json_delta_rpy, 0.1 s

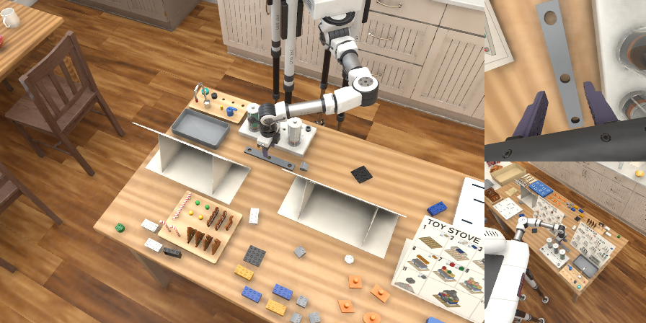R 579 -377 911, -1 0 -100, -77 64 1, 50. Base. Camera 1521 -589 2249, -56 6 -82, 21 97 -8

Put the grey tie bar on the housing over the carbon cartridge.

{"arm": {"position": {"x": 0.1, "y": 0.0, "z": -1.3}}}
